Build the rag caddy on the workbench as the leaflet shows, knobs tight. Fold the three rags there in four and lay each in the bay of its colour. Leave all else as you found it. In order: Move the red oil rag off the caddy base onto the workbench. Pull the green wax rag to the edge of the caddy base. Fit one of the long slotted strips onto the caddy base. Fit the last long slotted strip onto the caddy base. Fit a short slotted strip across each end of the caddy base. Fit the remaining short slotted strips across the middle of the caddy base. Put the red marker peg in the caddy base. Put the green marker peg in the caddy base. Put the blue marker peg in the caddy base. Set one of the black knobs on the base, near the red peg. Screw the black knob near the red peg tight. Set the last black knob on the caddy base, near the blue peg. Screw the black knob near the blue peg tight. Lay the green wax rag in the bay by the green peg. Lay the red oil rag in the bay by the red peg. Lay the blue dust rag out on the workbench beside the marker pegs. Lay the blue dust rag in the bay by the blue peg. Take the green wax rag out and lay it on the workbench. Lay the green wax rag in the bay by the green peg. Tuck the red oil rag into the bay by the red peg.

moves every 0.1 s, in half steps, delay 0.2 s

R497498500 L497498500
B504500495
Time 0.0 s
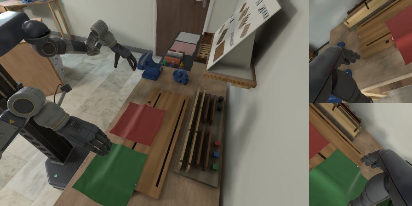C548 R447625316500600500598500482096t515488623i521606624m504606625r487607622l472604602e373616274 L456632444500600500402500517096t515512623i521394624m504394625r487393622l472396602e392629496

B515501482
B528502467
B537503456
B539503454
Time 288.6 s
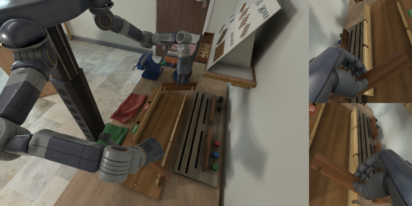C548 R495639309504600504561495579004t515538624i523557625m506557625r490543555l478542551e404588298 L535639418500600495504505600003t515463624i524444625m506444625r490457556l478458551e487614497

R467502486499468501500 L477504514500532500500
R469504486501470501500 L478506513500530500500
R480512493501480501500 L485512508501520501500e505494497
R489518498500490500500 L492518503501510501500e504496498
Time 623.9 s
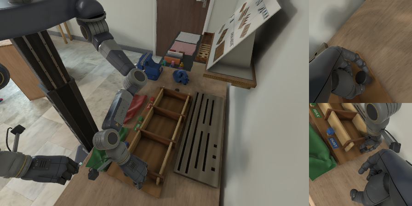C548 R426639294505600501598495517023t515521624i515573626m506543574r490541566l478539559e321586290 L484667296500600500414500551005t502468625i529440625m507455569r491459562l478460556e478611387

Lt497503500i504497500
L500500503t503506500i498494500
Lt511508500i489491500
Lt516508499i483492500
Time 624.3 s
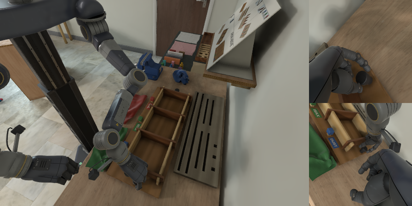C548 R426639294505600501598495517023t515521624i515573626m506543574r490541566l478539559e321586290 L484667296500600500414500551008t498469625i534437625m507455569r491459562l478460556e478612387

Lt515504499i486497500
Lt509498499i493504499
Lt504490498i499511498
Lt501485497i501515497
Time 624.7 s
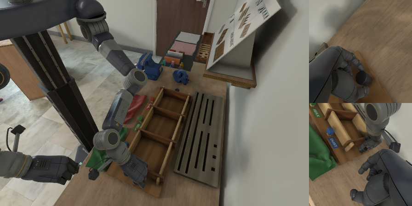C548 R426639294505600501598495517023t515521624i515573626m506543574r490541566l478539559e321586290 L484667296500600500414500551019t516477624i516429625m507455569r491459562l478460556e478612387

Lt497487497i502514497
Lt497487497
Lt496487497i503513496
Lt496486497i505514496
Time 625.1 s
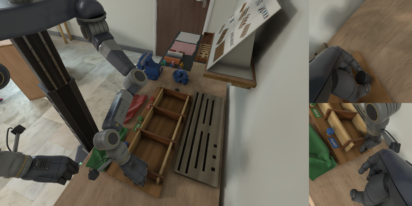C548 R426639294505600501598495517023t515521624i515573626m506543574r490541566l478539559e321586290 L484667296500600500414500551013t517473624i515434625m507455569r491459562l478460556e478612387

Lt495485497i505514496
Lt496483497i505515496
Lt497482497i503515496
Lt499482498i501516496
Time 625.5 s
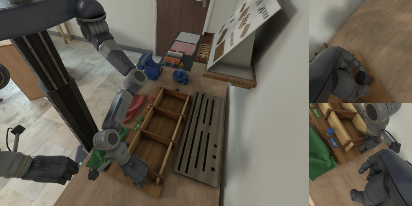C548 R426639294505600501598495517023t515521624i515573626m506543574r490541566l478539559e321586290 L484667296500600500414500551012t510472624i522435625m507455569r491459562l478460556e478612387

Lt501483498i499515496
Lt496497500i503502500
Lt495500500i504499500
Lt496502500i504497500
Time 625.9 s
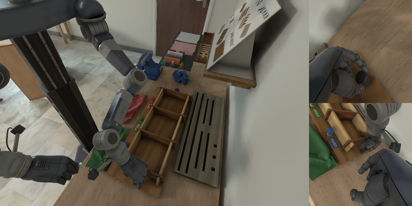C548 R426639294505600501598495517023t515521624i515573626m506543574r490541566l478539559e321586290 L483667296500600500414500551004t501467625i530440625m507455569r491459562l478460556e478612387

Lt500504500i500495500
Lt508508500i492492500
Lt515509500i485492500
Lt517507499i484494500
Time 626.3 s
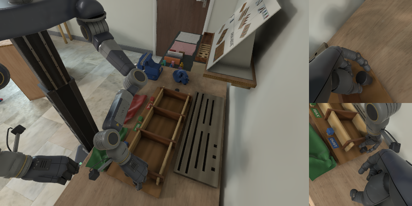C548 R426639294505600501598495517023t515521624i515573626m506543574r490541566l478539559e321586290 L484667296500600500414500551009t498470625i532436625m507455569r491459562l478460556e478612387

Lt512501499i491500500
Lt505492499i497508499
Lt502486497i501515497
Lt501485497i502515497
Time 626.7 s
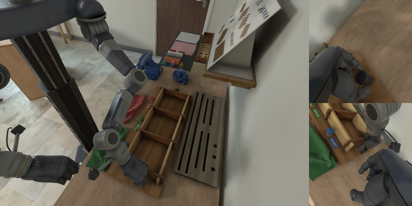C548 R426639294505600501598495517023t515521624i515573626m506543574r490541566l478539559e321586290 L484667296500600500414500551019t517476624i515430625m507455569r491459562l478460556e478612387

Lt497487497
Lt496487497i503513496
Lt495486497i504514496
Lt496485497i505514496
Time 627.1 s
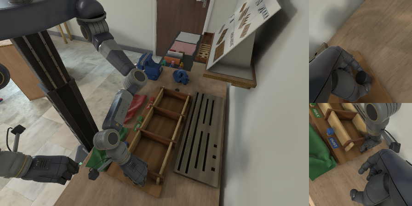C548 R426639294505600501598495517023t515521624i515573626m506543574r490541566l478539559e321586290 L484667296500600500414500551013t517473624i515434625m507455569r491459562l478460556e478612387

Lt496484497i505514496
Lt497483497i503515496
Lt499482498i502516496
Lt501483498
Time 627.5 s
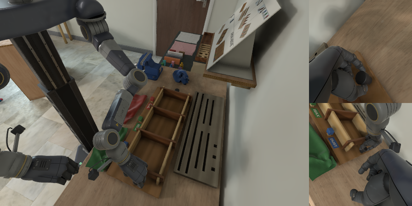C548 R426639294505600501598495517023t515521624i515573626m506543574r490541566l478539559e321586290 L484667296500600500414500551011t508471624i524436625m507455569r491459562l478460556e478612387

Lt503483498i498515496
Lt496499500i504500500
Lt495502500i505497500
Lt497504500i502495500
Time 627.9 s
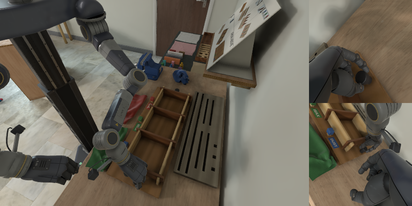C548 R426639294505600501598495517023t515521624i515573626m506543574r490541566l478539559e321586290 L483667296500600500414500551004t501467625i530440625m507455569r491459562l478460556e478612387

Lt504507500i495493500
Lt513508500i488492500
Lt518507499i484493500
Lt514503499i488498500
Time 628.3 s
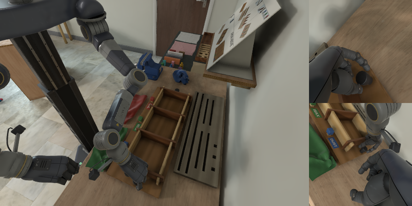C548 R426639294505600501598495517023t515521624i515573626m506543574r490541566l478539559e321586290 L484667296500600500414500551012t501472625i529434625m507455569r491459562l478460556e478612387

Lt507496499i494505499
Lt502489498i499512498
Lt501485497i502515497
Lt497487497
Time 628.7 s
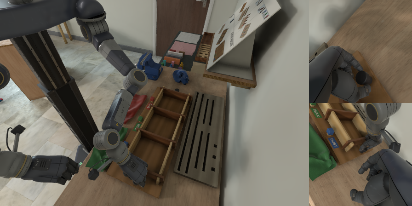C548 R426639294505600501598495517023t515521624i515573626m506543574r490541566l478539559e321586290 L484667296500600500414500551015t517474624i515432625m507455569r491459562l478460556e478612387

Lt497487497i503513496
Lt496486497i503513496
Lt496486497i504514496
Lt496484497i505514496
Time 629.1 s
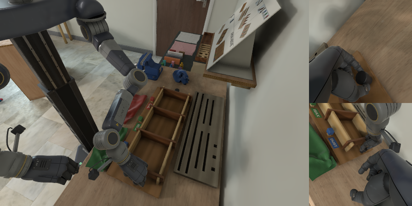C548 R426639294505600501598495517023t515521624i515573626m506543574r490541566l478539559e321586290 L484667296500600500414500551013t515473624i516434625m507455569r491459562l478460556e478612387

Lt496483497i504515496
Lt498482497i503516496
Lt500482497i501516496
Lt502483498i499515496
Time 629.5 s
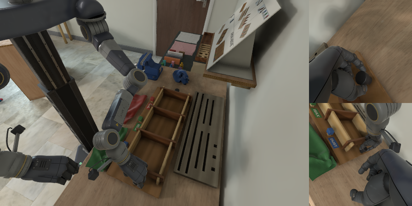C548 R426639294505600501598495517023t515521624i515573626m506543574r490541566l478539559e321586290 L484667296500600500414500551010t507471624i524436625m507455569r491459562l478460556e478612387

Lt496498500i503501500
Lt495501500i504498500
Lt496502500i504497500
L500500503t501505500i499494500
